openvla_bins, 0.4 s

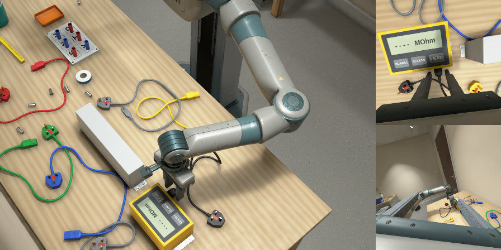R -201 -429 1318, 48 81 -33, -82 54 15, 128. L -41 197 1426, -1 55 84, -63 -65 42, 43. Camera 2156, 1 -55 -83

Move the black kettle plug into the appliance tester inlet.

128 128 128 128 128 128 255 131 108 100 97 97 148 86
